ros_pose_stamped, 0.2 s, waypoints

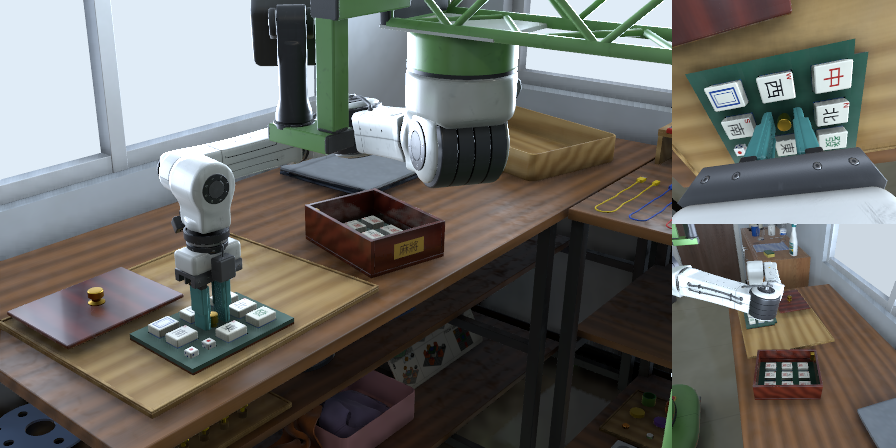R 675 151 35, 0 0 -100, -3 -100 0, 28. Base. Camera -253 926 675, 60 -70 -38, -76 -65 -1
pose: {position: {x: 0.6750, y: 0.1506, z: 0.0354}, orientation: {x: -1.000, y: 0.016, z: 0.000, w: 0.002}}
gripper: {position: 0.0280}
base: {forward: 0.0000, left: 0.0000, turn_left: 0.000}

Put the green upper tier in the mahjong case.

pose: {position: {x: 0.6750, y: 0.1507, z: 0.0338}, orientation: {x: -1.000, y: 0.016, z: -0.001, w: 0.002}}
gripper: {position: 0.0080}
